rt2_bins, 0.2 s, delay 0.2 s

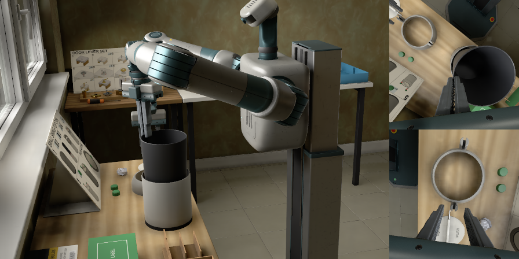R 456 -215 111, 0 0 -100, 100 -5 0, 48. L 485 84 292, -2 3 -100, -71 70 4, 3. Base. Camera 570 1637 804, -15 -94 -31, -99 17 -4

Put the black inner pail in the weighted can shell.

0 128 128 119 128 128 128 160 128 128 105 128 128 128 255 128 128 128
